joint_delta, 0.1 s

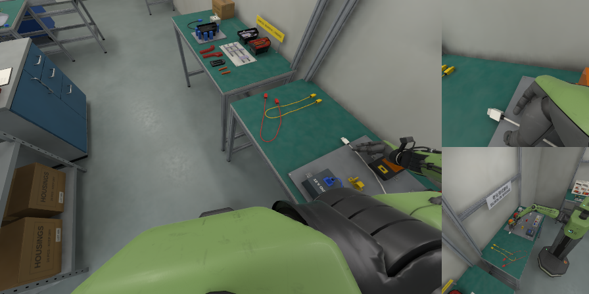R joints -48 81 56 23 161, 326 -697 29, 50 42 -76, 39 -89 -24, 18, tips 15 24 124, 15 71 125, 6 44 74, -10 40 66. Torso joints 696. Base. Camera 114 -13 624, 48 -9 -87, -18 -98 0

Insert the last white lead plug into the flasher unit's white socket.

R499516585349526499t500500500i500500500m500500500r500500500
